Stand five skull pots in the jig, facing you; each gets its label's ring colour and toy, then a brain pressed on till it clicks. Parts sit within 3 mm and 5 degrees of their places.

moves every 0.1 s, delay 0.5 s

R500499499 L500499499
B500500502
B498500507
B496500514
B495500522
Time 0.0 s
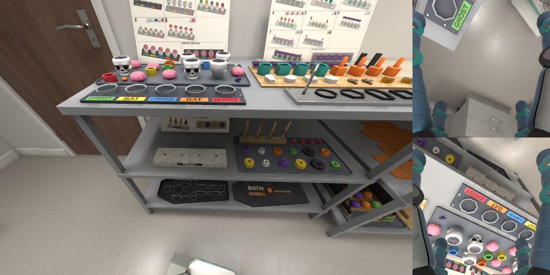C543 R521483311500600500403500525126t500427623i572500623m500572623r428500623e583440275 L424482329501600500597499476126t500573623i573500623m500427623r427500623e369442285 E514542

L498498497 B493501529
R499498499 B492502536
B490503542
R499499500 B488504549
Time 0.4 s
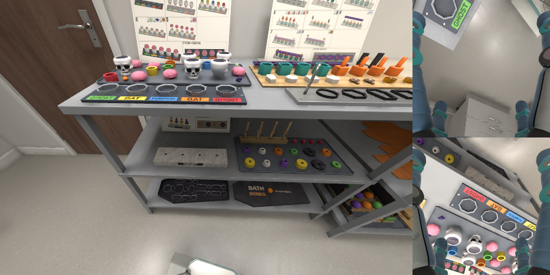C543 R521483311500600500403500525126t500427623i572500623m500572623r428500623e583440274 L424482329501600499597499476126t500573623i573500623m500427623r427500623e369442285 E514542

L500498499 B487505558
L499498498 B486506566
R499499500 B484507574
L499499500 B483508582
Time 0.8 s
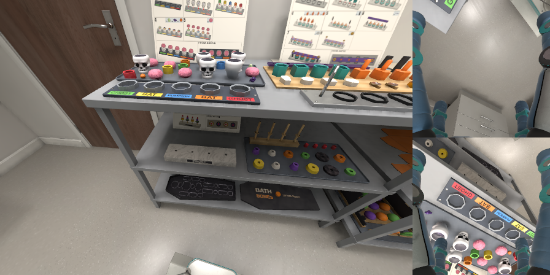C543 R521483311500600500403500525126t500427623i572500623m500572623r428500623e583440274 L424482329501600500597499476126t500573623i573500623m500427623r427500623e369442287 E514542

R499498499 B482510589
B481512595
L499499499 B481513603
B481515606
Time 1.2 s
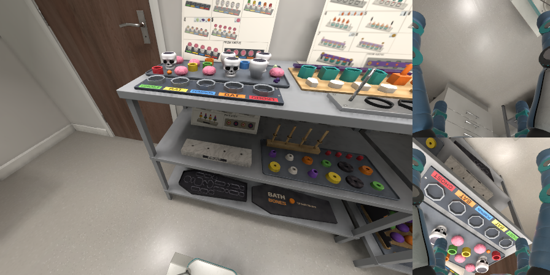C543 R521483311500600500403500525126t500427623i572500623m500572623r428500623e584440274 L424482329501600500597499476126t500573623i573500623m500427623r427500623e370442288 E514542

B480517610
R499499499 L500498499500499500500 B481519611
R499499499 B482522610
R500499501500499500500 B483524611
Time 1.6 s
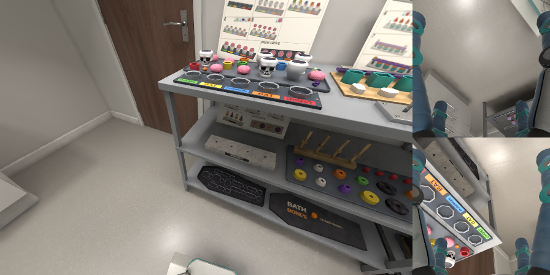C543 R521483311500600500403500525126t500427623i572500623m500572623r428500623e584440273 L423482329501600500597499476126t500573623i573500623m500427623r427500623e370442289 E514542

B484525615
B484527613
B484529609
B484531608
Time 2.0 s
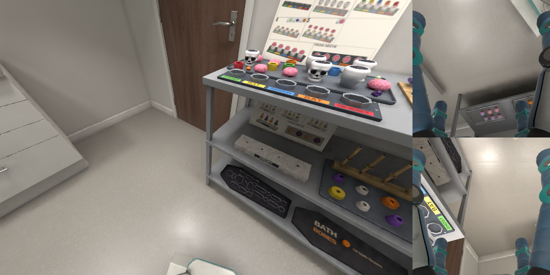C543 R520483311500600500403500525126t500427623i572500623m500572623r428500623e584440274 L423482329501600500597499477126t500573623i573500623m500427623r427500623e370442289 E514542

B485533604
B485535602
L500499500 B485537598
B486539593
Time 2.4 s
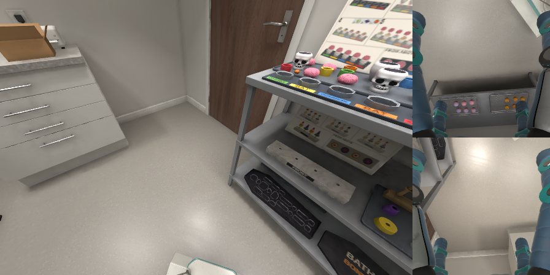C543 R520483311500600500403500524126t500427623i572500623m500572623r428500623e582440275 L423482329501600499597499477126t500573623i573500623m500427623r427500623e368442285 E514542

B487541589
B488543585
B489544579
B489546572
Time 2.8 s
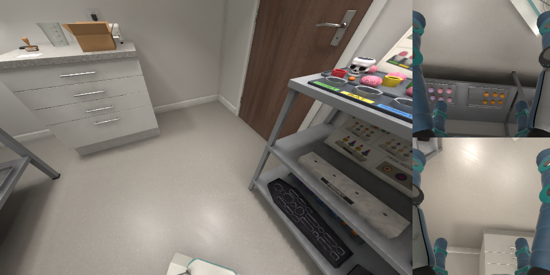C543 R520483311500600500403500524126t500427623i572500623m500572623r428500623e583440273 L423482329501600500597499477126t500573623i573500623m500427623r427500623e370442288 E514542

B490548565
B491549558
R499499500500501500500 L500499501 B493551547
R501499500 L501499501500501500500 B495552532
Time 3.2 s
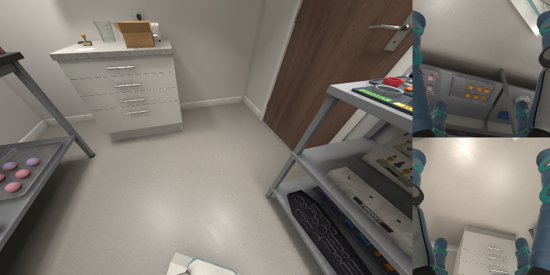C543 R520483311500600500403500524126t500427623i572500623m500572623r428500623e583440274 L423482329501600500597499477126t500573623i573500623m500427623r427500623e369442287 E514542

L501499501 B496554514
B498555498
R501499498 B502555491
L499498499 B510556477
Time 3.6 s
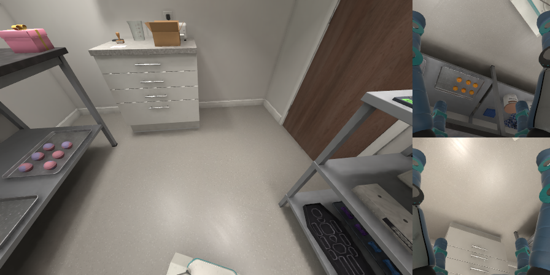C543 R520483311500600500403500524126t500427623i572500623m500572623r428500623e583440274 L423482329501600500597499477126t500573623i573500623m500427623r427500623e369442287 E514542

R501499501 L502499501 B518555464
B525554453
B532553444
L500499500 B539550438
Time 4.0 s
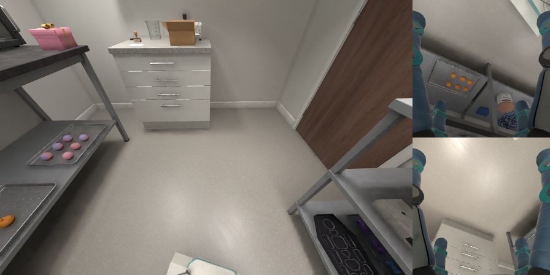C543 R521483311500600500403500525126t500427623i572500623m500572623r428500623e582440275 L423482329501600500597499476126t500573623i573500623m500427623r427500623e368442285 E514542

R501499499 B546548434
B551545429
B555542424
L500499499 B560539422
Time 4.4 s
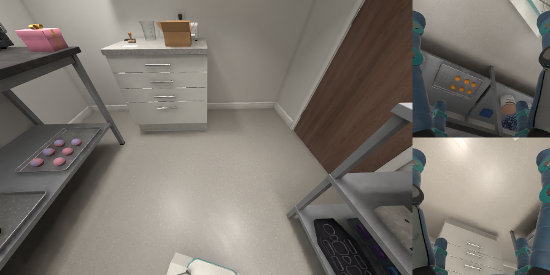C543 R521483311500600500403500525126t500427623i572500623m500572623r428500623e581440274 L424482329501600500597499476126t500573623i573500623m500427623r427500623e367442282 E514542

B564535421
B565532418
L501499500 B566528417
B567525420
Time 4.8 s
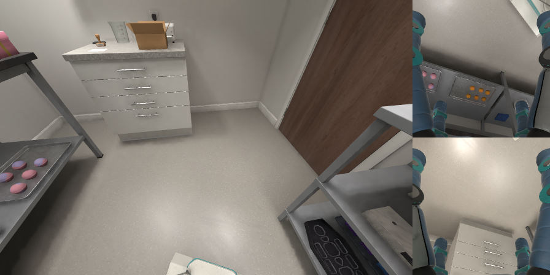C543 R521483311500600500403500525126t500427623i572500623m500572623r428500623e581440273 L424482330501600500597499476126t500573623i573500623m500427623r427500623e367442280 E514542

B567521421
B565518421
R501499499 L501498499 B563515423
B559512428
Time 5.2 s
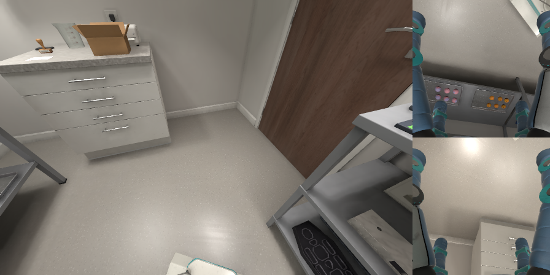C543 R521483311500600500403500525126t500427623i572500623m500572623r428500623e581440273 L424482330501600499597499476126t500573623i573500623m500427623r427500623e367442279 E514542

B554509433
L499498497 B550507437
B544505441
B536503446
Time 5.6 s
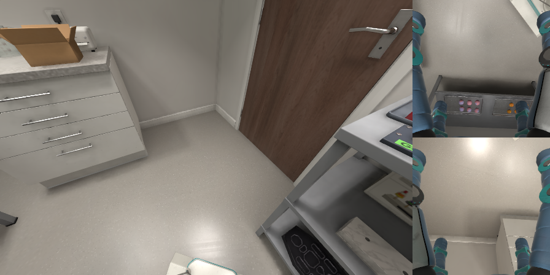C543 R521483311500600500403500525126t500427623i572500623m500572623r428500623e581440273 L424482330501600499597499476126t500573623i573500623m500427623r427500623e367442280 E514542

B529502452
B521500464
B513499476
R499498498 L499498497
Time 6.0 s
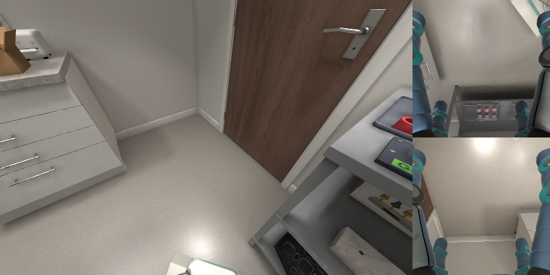C543 R521483311500600500403500525126t500427623i572500623m500572623r428500623e582440273 L424482330501600499597499476126t500573623i573500623m500427623r427500623e368442282 E514542

R498498498 L498498496
hold
hold
hold
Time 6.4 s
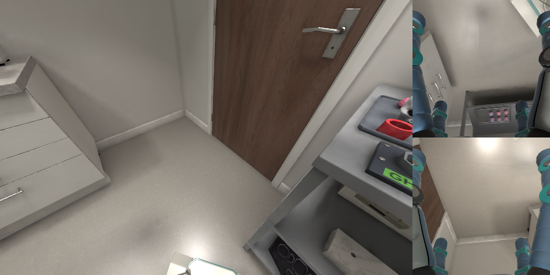C543 R521483311500600500403500525126t500427623i572500623m500572623r428500623e582440274 L424482329501600499597499476126t500573623i573500623m500427623r427500623e368442283 E514542

hold
R500498498
hold
hold
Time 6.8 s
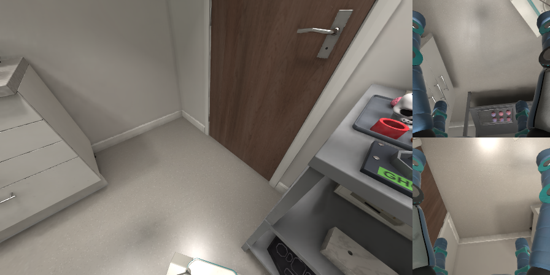C543 R521483311500600500403500525126t500427623i572500623m500572623r428500623e583440275 L424482329501600500597499476126t500573623i573500623m500427623r427500623e369442285 E514542

hold
B500500500 E494498
E473493
E441486
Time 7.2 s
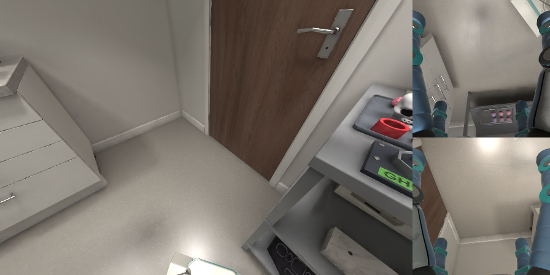C543 R521483311500600500403500525126t500427623i572500623m500572623r428500623e583440275 L424482329501600500597499476126t500573623i573500623m500427623r427500623e369442285 E514542

E407477
E380471
E366467
E367467
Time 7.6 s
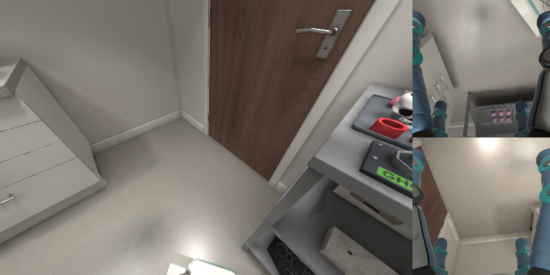C542 R520483311500600500403500524126t500427623i572500623m500572623r428500623e582440276 L423482328501600500597499477126t500573623i573500623m500427623r427500623e368442283 E513542

E382470
E409477
E444486
hold
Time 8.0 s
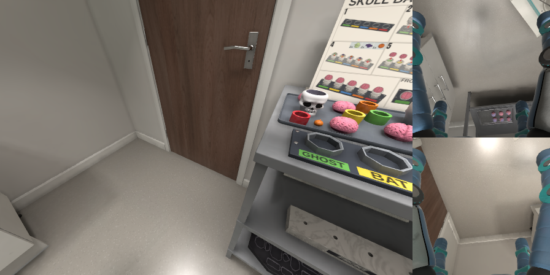C537 R486485313500600500401500484126t500427623i572500623m500572623r428500623e556442305 L389484291501600500598499517126t500573623i573500623m500427623r427500623e357444228 E490536

hold
hold
hold
hold
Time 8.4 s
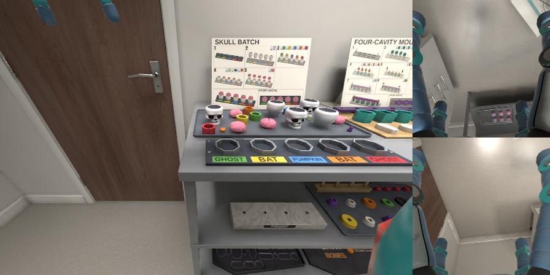C530 R446488298500600500421500439126t500427623i572500623m500572623r428500623e513445324 L372487233501600500579499562126t500573623i573500623m500427623r427500623e373447162 E462529

hold
R507499506500503500500t500504500i496500500m500496500r504500500
R515499515500507500500t500512500i488500500m500488500r512500500
R527498529500513500500
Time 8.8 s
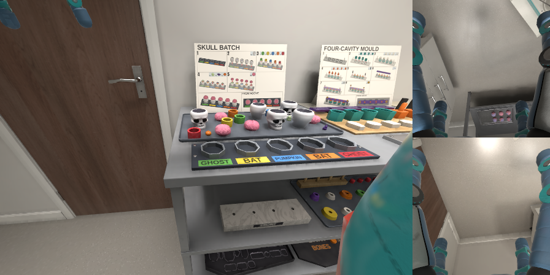C529 R442488295500600500424500434126t500427623i572500623m500572623r428500623e507445325 L372487225501600500575499566126t500573623i573500623m500427623r427500623e377447155 E459529

R537499541500518500500t500510499i490500499m500490499r510500499
R543503548500521500500t500507499i490500499m500490499r510500499e552501525
R546509550500522500500t500506500i489500500m500489500r511500500
R547522551500523500500t500505500i488500500m500488500r512500500
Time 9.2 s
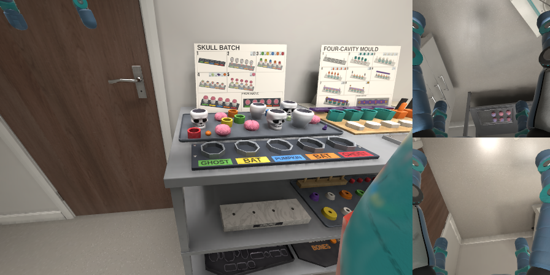C529 R444488297500600500422500437126t500430623i570500624m500570624r430500624e508445326 L372487225501600500575499566126t500573623i573500623m500427623r427500623e377447155 E459529

R547537552500523500500t500505500i494500500m500494500r506500500
R546553552500523500500t500507500i495500500m500495500r505500500
R545562550500522499500t500508500i496500500m500496500r504500500
R544561549500522499500t500499500i495500500m500495500r505500500e544524503
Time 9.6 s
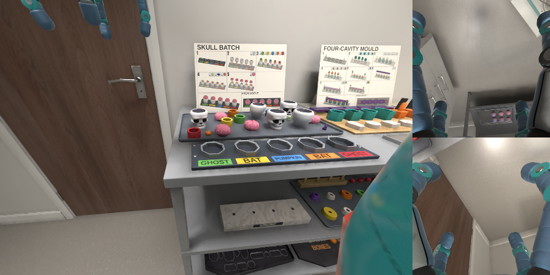C529 R460489315500600500408499460099t500443623i556500623m500556623r444500623e525446336 L372487225501600500575499566126t500573623i573500623m500427623r427500623e377447154 E459529

R540552544500520500500t500509500i479500497m500479497r521500497e537516499
R530537533501515500500t500503500i499500500m500499500r501500500
R519521520501509500500t500504500
R509508510
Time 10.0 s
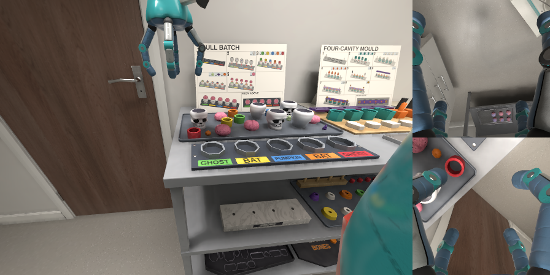C529 R480509338499600499400499494084t500450623i547500623m500547623r453500623e550454343 L372487225501600500575499566126t500573623i573500623m500427623r427500623e377447154 E459529

R503502502500501500500
R500499499
hold
hold
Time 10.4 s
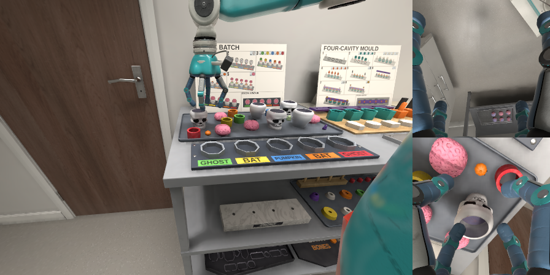C529 R496529355500600500402500520068t500456623i537500623m500537623r463500623e565463343 L372487225501600500575499566126t500573623i573500623m500427623r427500623e377447154 E459529

hold
R500497499
hold
hold
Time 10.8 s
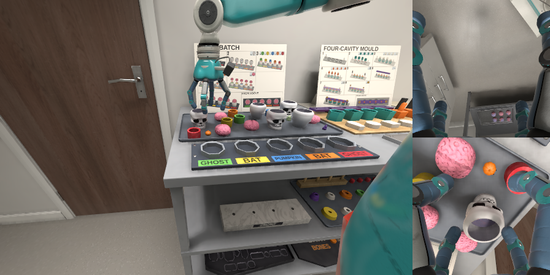C529 R497531356500600500403500523074t500456623i544500623m500544623r456500623e567464343 L372487225501600500575499566126t500573623i573500623m500427623r427500623e377447154 E459529

R500498499
hold
hold
R496498505
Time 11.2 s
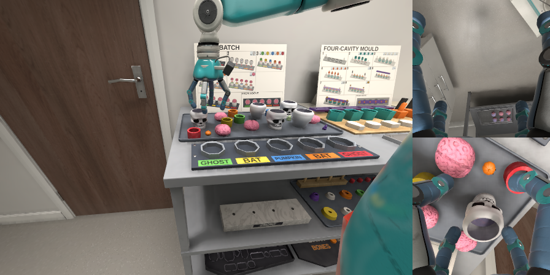C529 R497530356500600500403500522075t500456623i544500623m500544623r456500623e567464343 L372487225501600500575499566126t500573623i573500623m500427623r427500623e377447154 E459529

R491499513500501500500
R485504521500502500500
R483511525500502500500
R487518519
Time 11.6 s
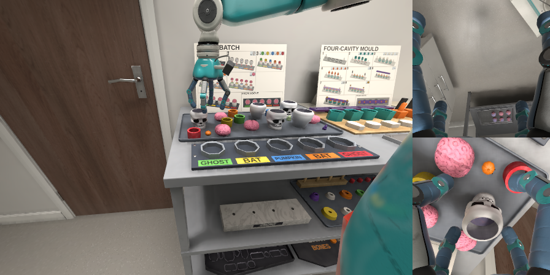C529 R497530356500600500403500522075t500456623i544500623m500544623r456500623e567464343 L372487225501600500575499566126t500573623i573500623m500427623r427500623e377447154 E459529

R494522509
R499518503
R500511500t500504500i496500500m500496500r504500500
R500504499t500512500i488500500m500488500r512500500
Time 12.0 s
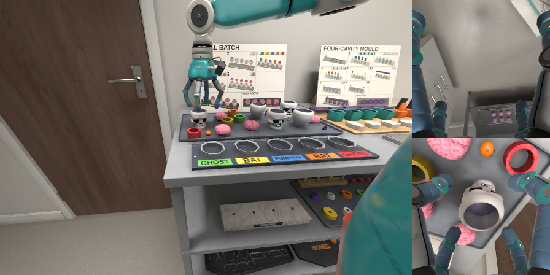C529 R492532363500600500403500524075t500456623i544500623m500544623r456500623e562465344 L372487225501600500575499566126t500573623i573500623m500427623r427500623e377447154 E459529

Rt500512500i488500500m500488500r512500500
Ri492500500m500492500r508500500
Rt500504499i494500499m500493499r507500499
Rt500509497i487500496m500485496r514500496
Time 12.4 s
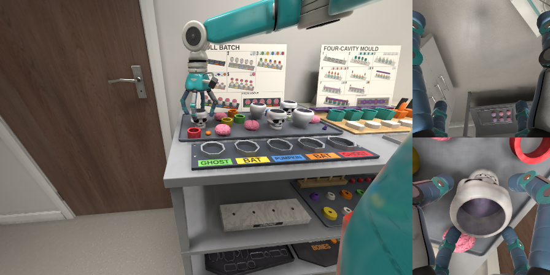C529 R489540367500600500403500525075t500456623i544500623m500544623r456500623e556471345 L372487225501600500575499566126t500573623i573500623m500427623r427500623e377447154 E459529

Rt500514495i480500493m500478493r521500493
Rm500479493
R501497499
R501489498
R502479494500501500500
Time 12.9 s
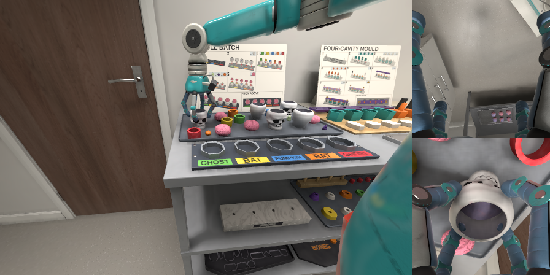C529 R489541367500600500403500525057t500465623i535500623m500535624r465500623e556471345 L372487225501600500575499566126t500573623i573500623m500427623r427500623e377447154 E459529

R505471481500503500500
R509468466500505500500e518479497
R514478450500506500500e521481496
R517491440500508500500
R517498438500508500500
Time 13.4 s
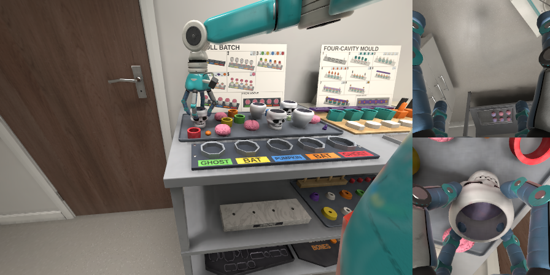C529 R489538367500600500403500525055t500466623i534500623m500534623r466500623e556471345 L372487225501600500575499566126t500573623i573500623m500427623r427500623e377447154 E459529

R515501442500508500500
R511505456499506500500
R507508473499503500500
R504506487
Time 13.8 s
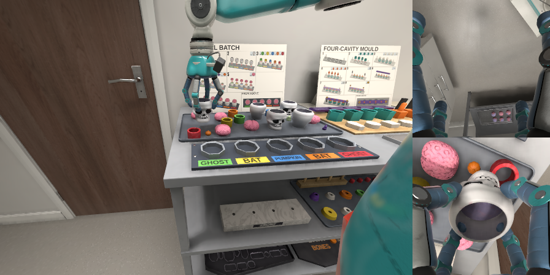C529 R494528350500600500405500532055t500466623i534500623m500534623r466500623e563463344 L372487225501600500575499566126t500573623i573500623m500427623r427500623e377447155 E459529

hold
hold
hold
R501499500500501500500
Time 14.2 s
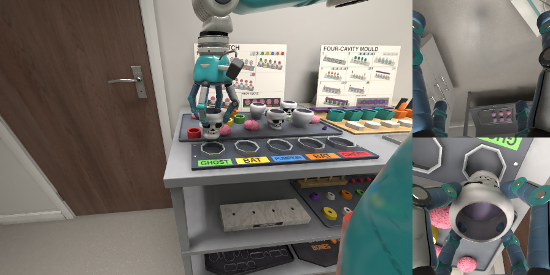C529 R499530328500600500409499542055t500466623i534500623m500534623r466500623e569462343 L372487225501600500575499566126t500573623i573500623m500427623r427500623e377447155 E459529

R500500499
R500504498
R499509497
R499514498
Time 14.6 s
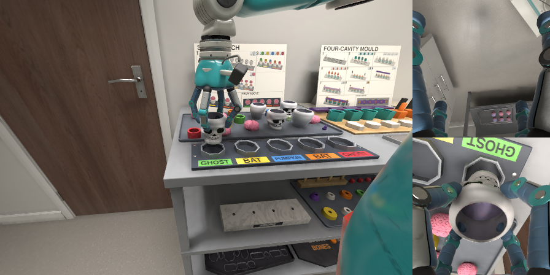C529 R500531326500600500409500542055t500466623i534500623m500534623r466500623e569463343 L372487225501600500575499566126t500573623i573500623m500427623r427500623e377447155 E459529

R500517499
R501513499
R501506499t500510497i486500496m500485495r515500495
R500502499t500503499i495500499m500495499r505500499
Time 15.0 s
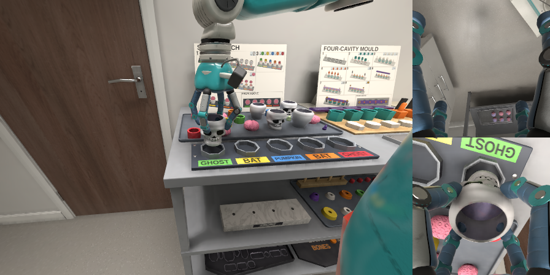C529 R500533326500600500410500543055t500466623i534500623m500534623r466500623e568464343 L372487225501600500575499566126t500573623i573500623m500427623r427500623e377447154 E459529

Rt500499500i501500500m500501500r499500500
Rt500498500i502500500m500502500r498500500
R501499500t500497500i503500500m500503500r497500500
Rt500496500i504500500m500504500r496500500
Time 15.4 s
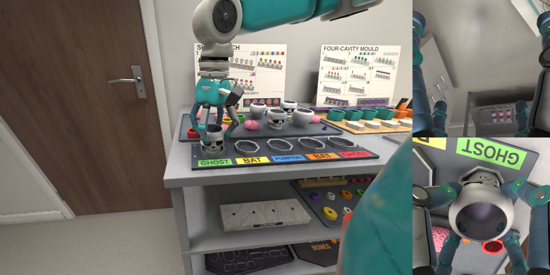C529 R499539325500600500410500543055t500466623i534500623m500534623r466500623e567467343 L372487225501600500575499566126t500573623i573500623m500427623r427500623e377447154 E459529

Rt500495500i505500500m500504500r495500500
hold
Rm500502500r498500500
hold
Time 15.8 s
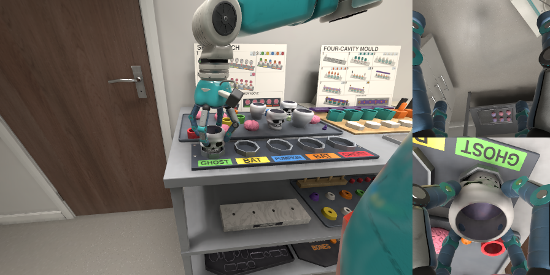C529 R499540325500600500410500543059t500464623i536500623m500537623r464500623e567468344 L372487225501600500575499566126t500573623i573500623m500427623r427500623e377447154 E459529

hold
hold
R501499500
hold
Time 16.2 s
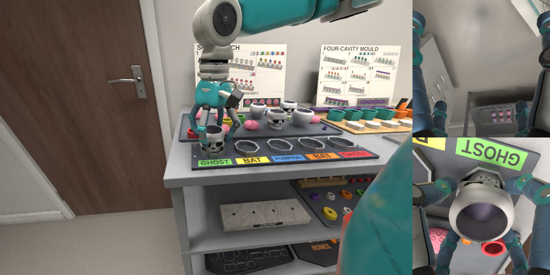C529 R499540325500600500410500543068t500459623i540500623m500540623r459500623e567468344 L372487225501600500575499566126t500573623i573500623m500427623r427500623e377447154 E459529

hold
hold
R501489499t500497500i503500500m500503500r497500500
R503478500e505486498
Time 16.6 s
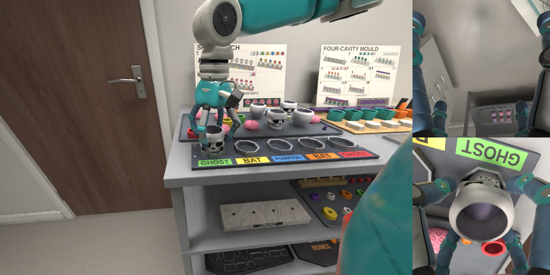C529 R499540326500600500410500543069t500459623i541500623m500541623r459500623e567468344 L372487225501600500575499566126t500573623i573500623m500427623r427500623e377447154 E459529

R512473504e516482495
R524473510500499500500e529481490
R541482518500498500500e546483483
R554493523500497500500e555485475
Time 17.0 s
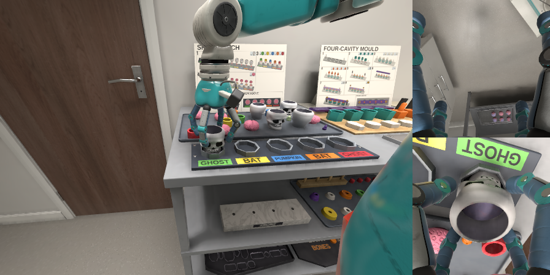C529 R500538326500600500410500543070t500458623i541500623m500541623r459500623e567467343 L372487225501600500575499566126t500573623i573500623m500427623r427500623e377447154 E459529

R563498526500497500500e559483466
R564499527500497499500
R564499528500497499500
R563499528500497500500
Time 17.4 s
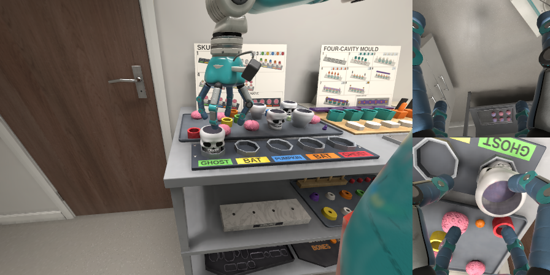C529 R507529329499600500409499542074t500456623i543500623m500543623r457500623e574461341 L372487225501600500575499566126t500573623i573500623m500427623r427500623e377447154 E459529

R562499527500497500500
R556500524500497500500
R541505518
R526509512500498499500
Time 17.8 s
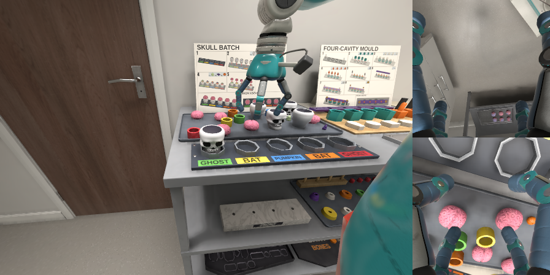C529 R534528341500600500407500538074t500456623i543500623m500543623r457500623e599453327 L372487225501600500575499566126t500573623i573500623m500427623r427500623e377447155 E459529

R513507506
hold
hold
hold
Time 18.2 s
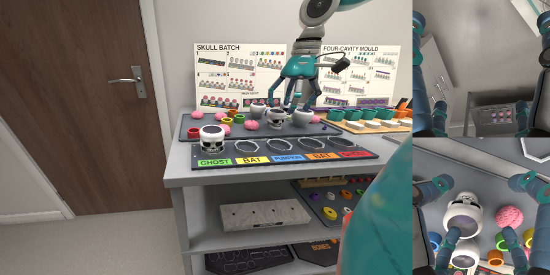C529 R559529352499600500406499535074t500456623i543500623m500543623r456500623e611447312 L372487225501600500575499566126t500573623i573500623m500427623r427500623e377447155 E459529

hold
hold
hold
R499499500
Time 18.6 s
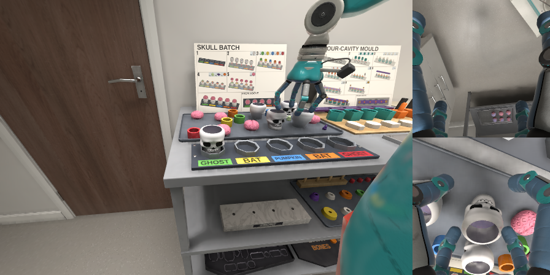C529 R564531354500600500406500533074t500456623i543500623m500543623r456500623e612446310 L372487225501600500575499566126t500573623i573500623m500427623r427500623e377447155 E459529

hold
hold
hold
R497499506500499500500
